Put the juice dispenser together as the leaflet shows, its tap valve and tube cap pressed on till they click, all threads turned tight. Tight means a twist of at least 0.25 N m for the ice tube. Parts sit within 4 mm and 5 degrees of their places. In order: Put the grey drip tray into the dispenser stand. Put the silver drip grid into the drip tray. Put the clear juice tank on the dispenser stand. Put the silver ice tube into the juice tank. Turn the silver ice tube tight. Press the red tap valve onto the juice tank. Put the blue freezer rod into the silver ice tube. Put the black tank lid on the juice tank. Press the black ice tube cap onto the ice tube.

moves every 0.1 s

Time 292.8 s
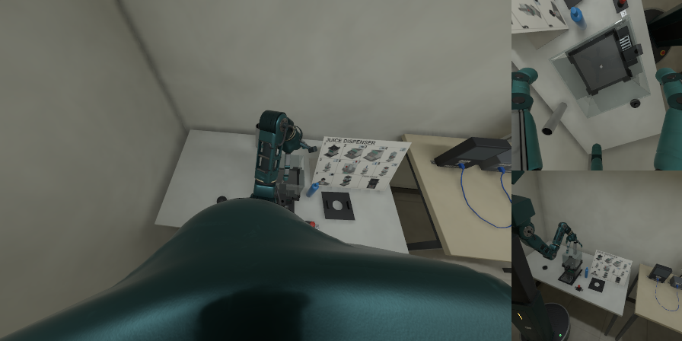C562 R527647348502600500414502450148t500403645i583548646m416548645e504633291

R445510535498479499500t500511506i489494507m511493507
R440512531497480500500t500509505i489493505m512493505
R438511527497481502500t500508503i490494503m512493503
R438513525497481502500t500506501i491495501m509495501
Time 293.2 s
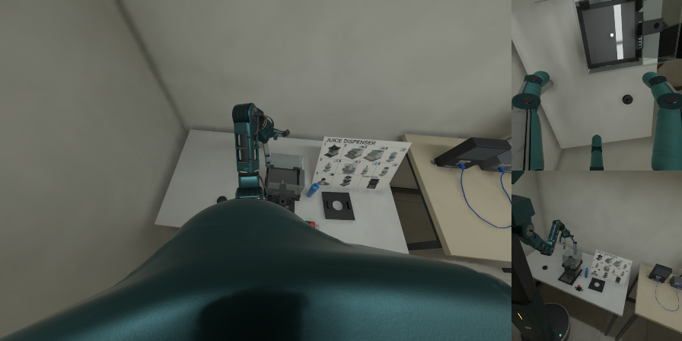C562 R504651361503600496431499427148t500415652i571541652m430540652e494630296

R439516525498482502500t500506500i490494500m509495500
R440521524500482502500t500506500i489494500m510494500
R442525523501483503500t500507500i489494500m510494500
R449528522503485503500t500510500i489494500m511494500
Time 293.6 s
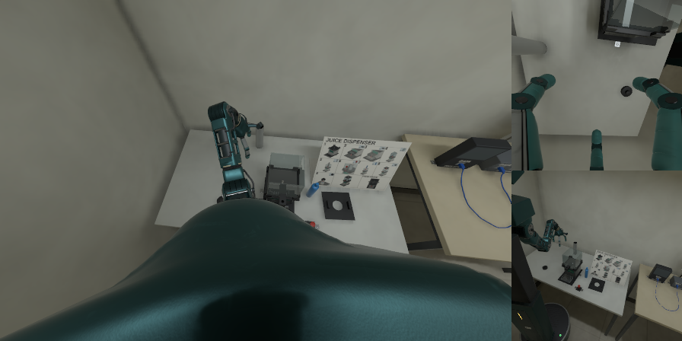C562 R479659371503600494452496412123t500424653i558534652m442533652e485626300

R456528521504487503500t500510500i489494500m511494500
R466526519504490503500t500509500i489494500m511494500
R474523518503493502500t500508500i489494500m511494500
R482518515503496501500t500509500i489494500m511494500
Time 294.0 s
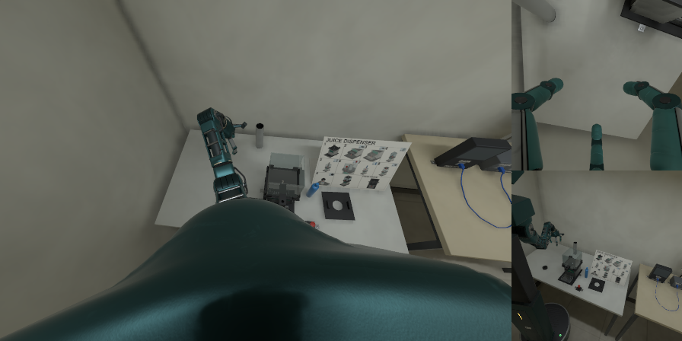C562 R464669379501600498466498406096t500436653i545526652m455526652e479622302

R488513511t500510500i490495500m510494500
R494507506502499501500t500510500i496498500m504498500
Rt500510500i497498500m503498500
Rt500510500
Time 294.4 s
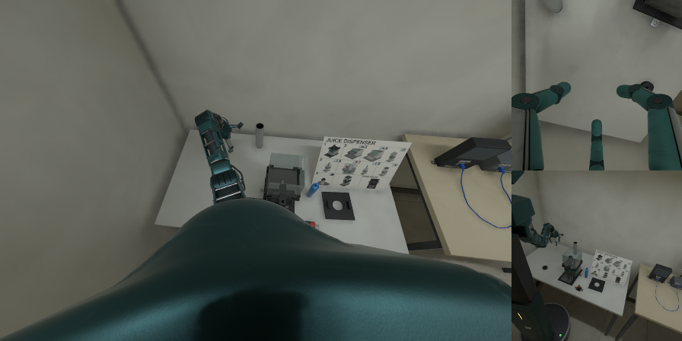C562 R461673382500600500468500405076t500448653i538522652m463522652e478621303

Rt500501500m502499500
Rt500508499i488493497m512493497
Rt500502500i499500500m501500500
Rt500505500 B500500499
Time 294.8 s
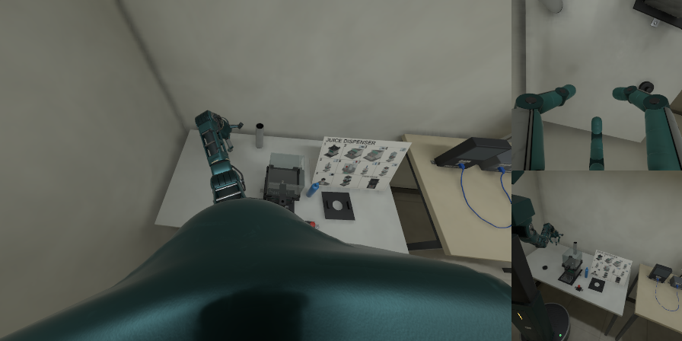C562 R461673382500600500468500405060t500456652i531518651m470518651e478621303

Rt500503500 B500500490
B500500472
R501500500 B500500453
R503500501 B500500441
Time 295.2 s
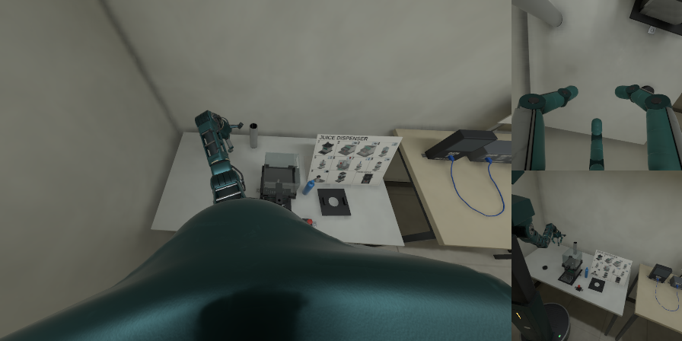C562 R461673382500600500468500405065t500459652i535520652m465520652e478621303

B500500438
B500500442
B500500455
B500500473
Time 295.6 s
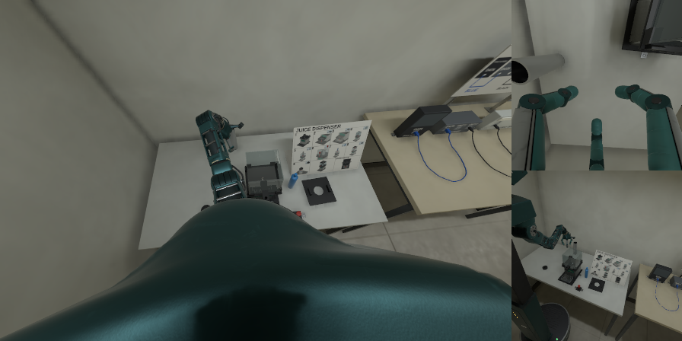C562 R461673382500600500468500405065t500459652i535520652m465520652e478621303

R498500499 B504500491
R497500499 B515500499
B531500500
B546500498
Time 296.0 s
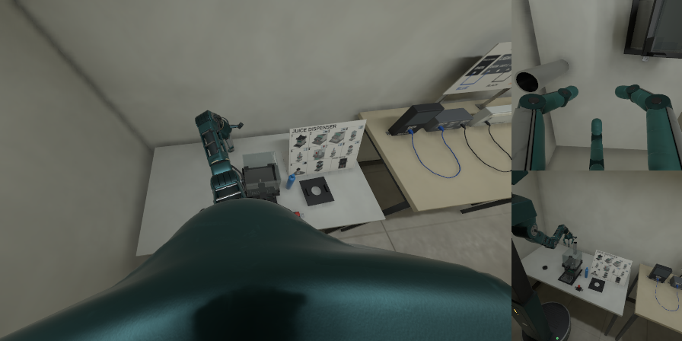C561 R460672383500600501468501405065t500459652i535520652m465520652e478621306

B556500497
B559500497
B555500496
B547500496
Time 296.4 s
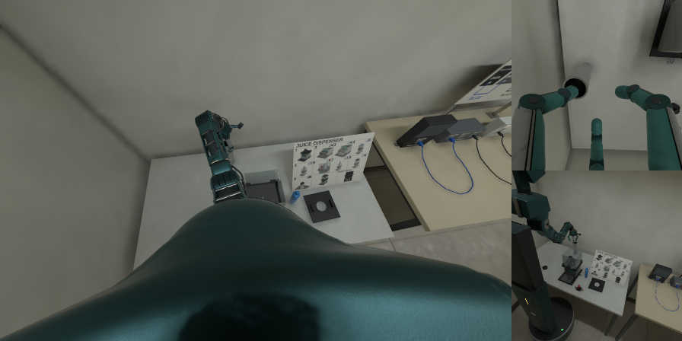C562 R461674381500600500468500405065t500459652i535520652m465520652e478621301

B534500497
B517500499
hold
hold
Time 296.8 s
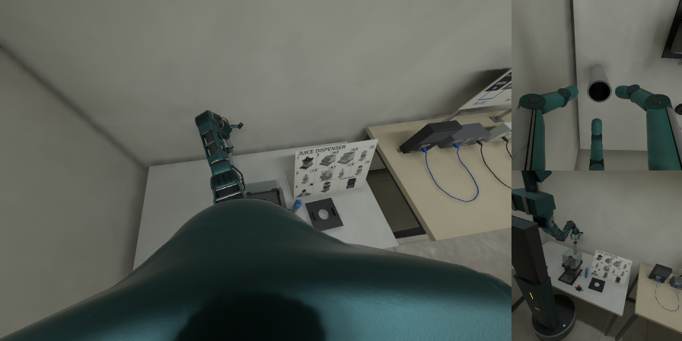C562 R461673381500600500468500405065t500459652i535520652m465520652e478621302

hold
hold
hold
hold
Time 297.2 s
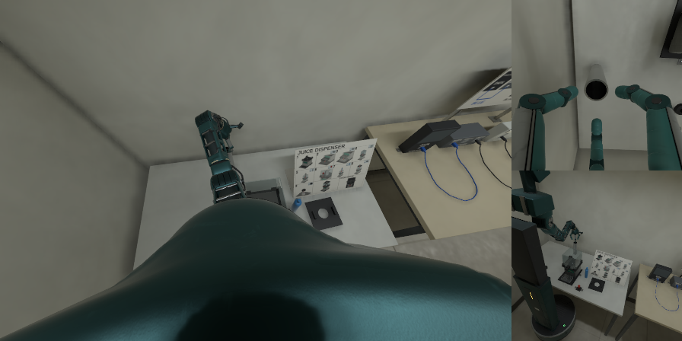C562 R461673382500600500468500405065t500459652i535520652m465520652e478621303

hold
hold
R501508498
R502518499
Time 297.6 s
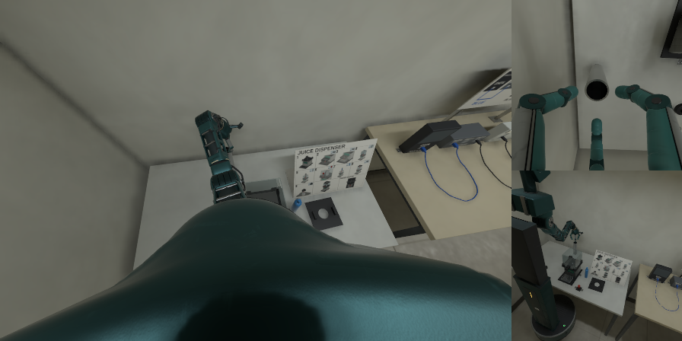C562 R461674382500600500468500405065t500459652i535520652m465520652e478621304

R503525500
R502524501
R501521500
R500515499
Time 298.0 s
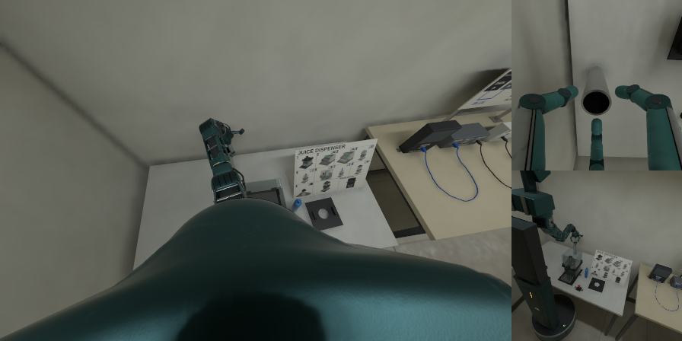C562 R461684381500600500468500405065t500459652i535520652m465520652e478621303

R500508499
hold
hold
R500500501
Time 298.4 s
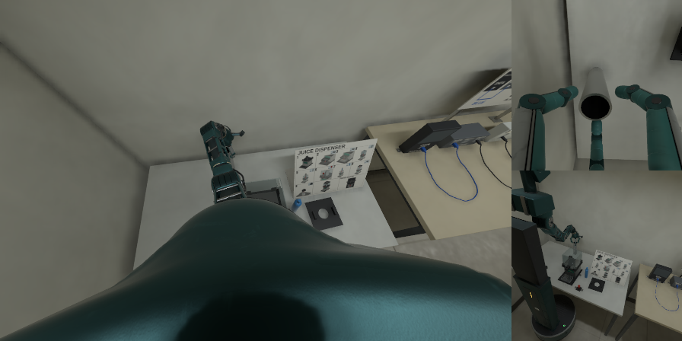C562 R461686381500600500468500405065t500459652i535520652m465520652e478621303

hold
hold
R500500500t500502500i498499500m502499500
R500501500t500508500i493496500m507496500
Rt500511500i490494500m510494500
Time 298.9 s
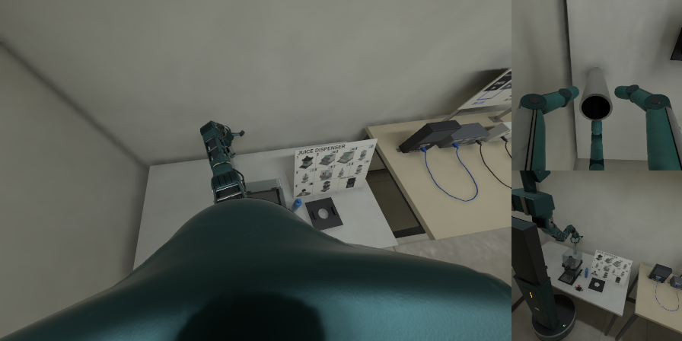C562 R461686382500600500468500405061t500461652i534519652m467519652e478621303

R500501500t500511500i490494500m510494500
R500501500t500511500i490494500m510494500
Rt500507498i491495497m510494496
Rt500518492i478487488m524486487
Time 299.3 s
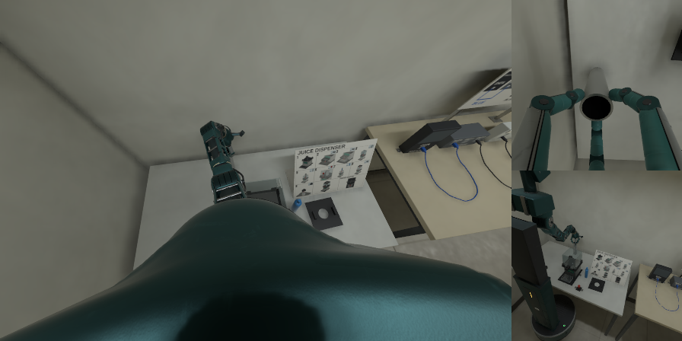C562 R461686382500600500468500405045t500469653i526515653m473516654e478621303

Rt500528484i466480476m536479475
Rt500529485m536479476
Ri467481478
Rt500528486
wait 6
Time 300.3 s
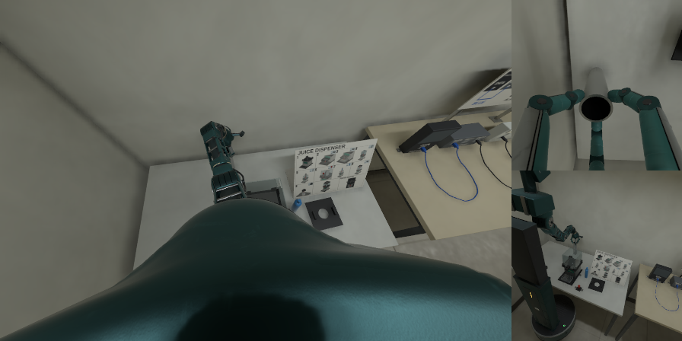C562 R461686381500600500468500405042t500470651i524514651m474515652e478621303

R500497500
R500491500e500491500
R500482500e500482500
R500474500e500476500
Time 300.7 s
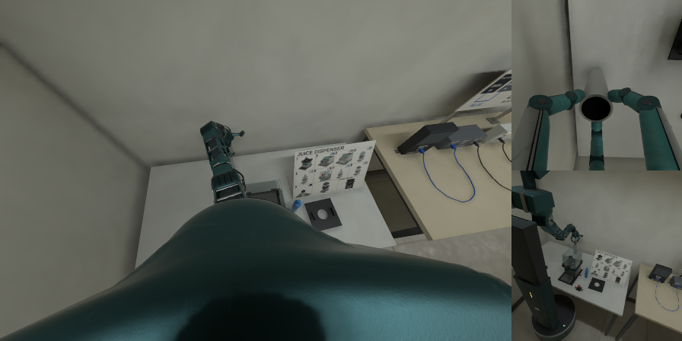C562 R461686381500600500468500405042t500470651i524514651m474515652e478623303

R500471499e500477499
R500472499e500478500
R500477500e500478500
R500486500e500479501
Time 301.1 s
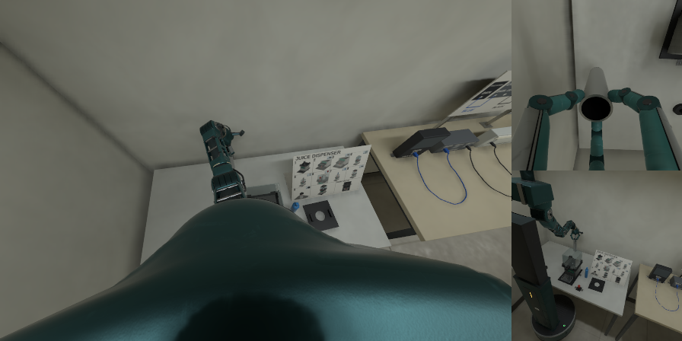C562 R461685381500600500468500405042t500470651i524514651m474515652e478623303

hold
Ri468482479m535478477
Rm535478477
Rm535478477
Rm535478477
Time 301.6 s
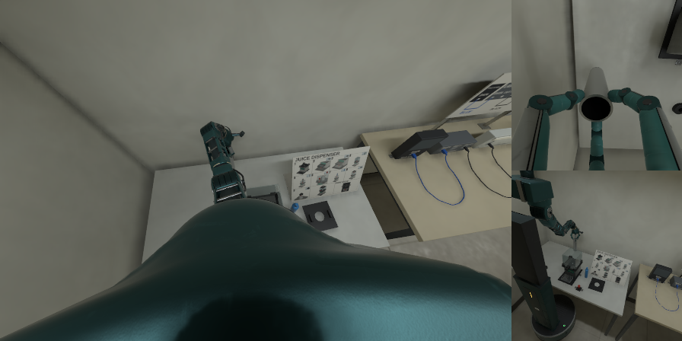C562 R461687381500600500468500405042t500470651i524514651m474515652e478621303

Rm535478476 B498500501
Rm535478476 B491500507
Rm535478476 B478500517
R500497498m535478476 B464499529
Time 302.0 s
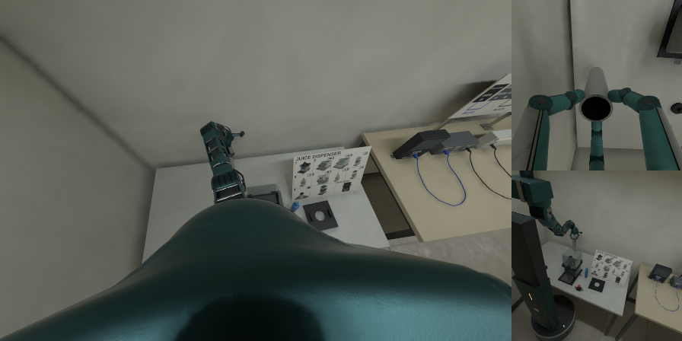C562 R462687380500600500468500405042t500470651i524514651m474515652e478621301

Rm535478476 B453498538
R499495494m534478476 B444498545
Rm534478476 B437497548
R500498499m534478476 B433497552
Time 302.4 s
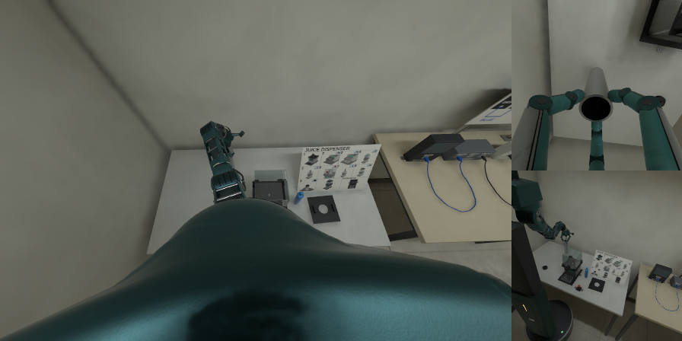C562 R462687382500600500468500405042t500470651i524514651m474515652e479621303

R501499500m534478476 B433497553
Rm534478477 B435497550
Rm534478477 B441497546
Rm534477477 B449498539
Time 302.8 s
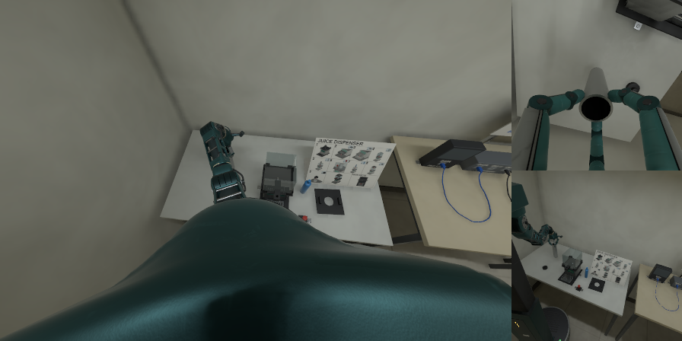C562 R461686382500600500468500405042t500470651i524514651m474515652e478621304

Rm534477477 B459498531
Rm534477477 B471499522
R501501504m534477477 B484499511
R502501504m534477477 B490500507
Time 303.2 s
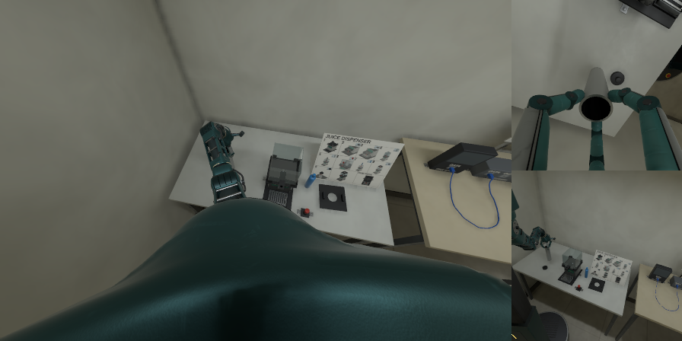C562 R461686382500600501468501405042t500470651i524514651m474515652e478621304

Rm534477477 B482499518
R499501501m534477476 B467499535
Rm534477476 B455498545
Rm534477476 B454498544
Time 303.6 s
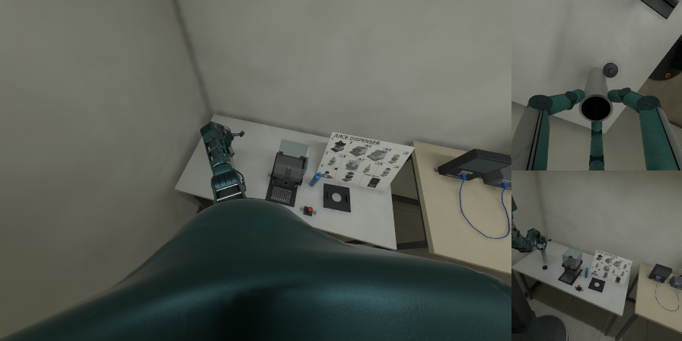C562 R461688380500600499468499405042t500470651i524514651m474515652e478621300

Rm534477476 B463498536
Rm534477477 B480499518
R503504508m534477476
Rm534477476
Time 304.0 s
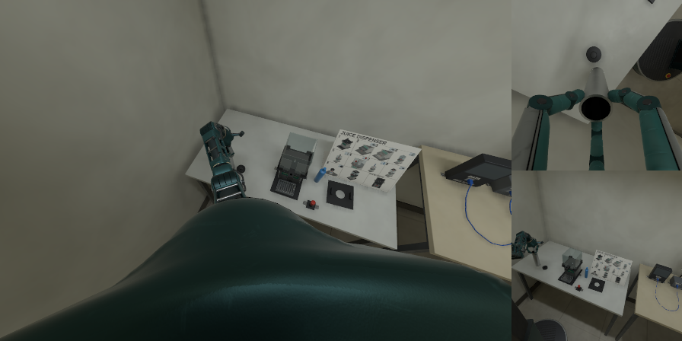C561 R461685383500600501468501405042t500470651i524514651m474515652e478622306

Rm534477476
Rm534477476
Rm534477476
Rm534477476
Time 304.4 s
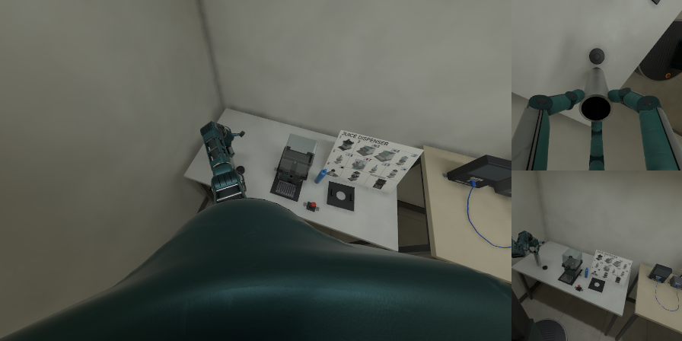C562 R462687381500600500468500405042t500470651i524514651m474515652e479621303

Rm534476476
R501502504m534476477
Ri468482480m534476477
Rm534476477
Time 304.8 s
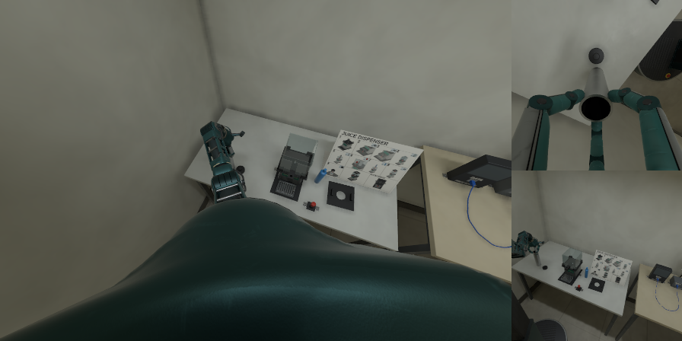C562 R461687381500600500468500405042t500470651i524514651m474515652e478621302

R501494497m534476477
R507485494500501500500m534476477
R514476493499502500500m534476476
R521467492498503500500m534476476
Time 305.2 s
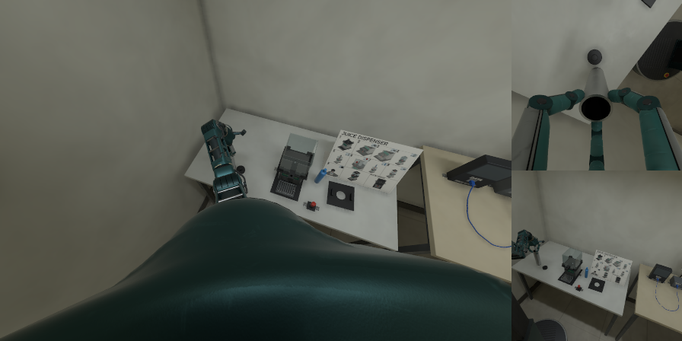C562 R464681381500600500467500406042t500470651i524514651m474515652e480623302

R527460492497503500500m534476476
R535453494497504500500m534476476
R541452499498506500500m534476476
R546454508499509500500m534476476
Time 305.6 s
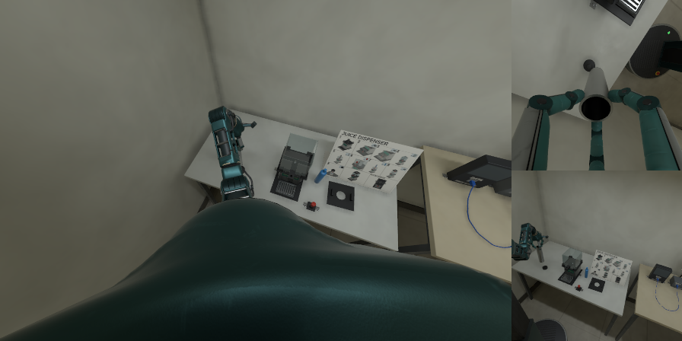C562 R477664378499600497461497408042t500470651i524514651m474515652e486624301

R548458516500510499500m534476476
R549460520501510498500m534476476
R549460517501510498500i469482480m534476476
R549457509501510499500m534476476
